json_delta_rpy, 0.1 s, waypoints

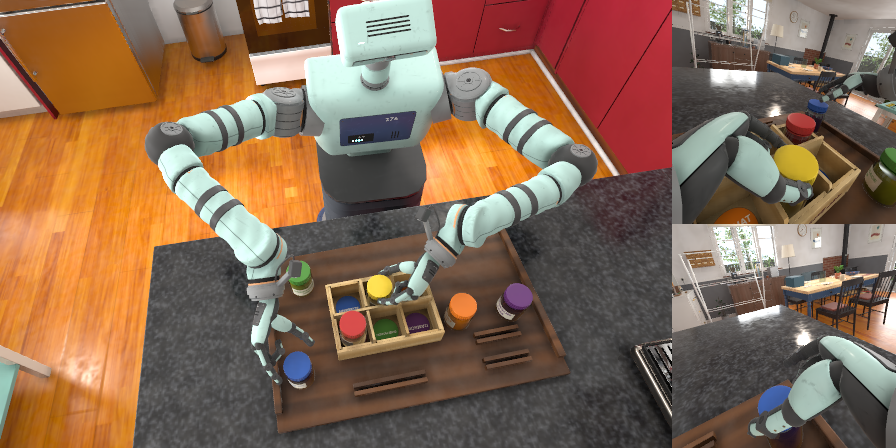R 704 -236 117, 55 56 -62, 71 -70 0, 48, tips 13 -2 105, 13 80 106, 5 37 62. L 578 -56 91, -15 -81 -56, -98 19 0, 29, tips 13 -9 105, 12 -65 105, 5 -38 53. Base. Camera 928 -144 856, -56 1 -83, 10 99 -5

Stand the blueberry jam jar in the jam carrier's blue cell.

{"right": {"position": {"x": -1.3, "y": -1.1, "z": -13.7}, "rotation": {"roll": 0.1, "pitch": 0.1, "yaw": -0.3}, "grip": 0.52, "thumb": {"thumb_x": 0.0, "thumb_y": 7.0, "thumb_z": 0.0}, "index": {"index_x": 0.0, "index_y": -7.0, "index_z": 0.0}, "middle": {"middle_x": 0.0, "middle_y": -0.2, "middle_z": -0.2}}, "left": {"position": {"x": 0.4, "y": -0.3, "z": -0.4}, "rotation": {"roll": 1.0, "pitch": 0.0, "yaw": 0.0}, "grip": 0.18, "thumb": {"thumb_x": 0.0, "thumb_y": -4.5, "thumb_z": -0.5}, "index": {"index_x": 0.5, "index_y": 5.0, "index_z": -0.5}, "middle": {"middle_x": 0.0, "middle_y": 0.5, "middle_z": 0.6}}, "base": {"forward": 0.0, "left": -0.1, "turn_left": 0.0}}
